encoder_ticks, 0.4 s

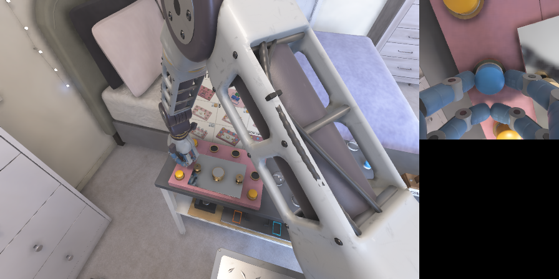R joints -48 52 100 0 28 154, 624 425 50, 0 0 -100, -27 -96 0, 27, tips 18 -21 146, 18 22 146, -18 8 141, -18 -7 142. Torso joints 485. Base. Camera 247 211 672, 62 18 -76, 28 -96 0
1502,2639,3187,2050,2364,3796,27,18,-21,146,18,22,146,-18,8,141,-18,-7,142,485,0,0,2048

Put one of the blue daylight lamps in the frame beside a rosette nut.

1511,2599,3230,2051,2362,3786,39,18,-27,146,18,28,146,-18,23,146,-18,-23,146,485,0,0,2048
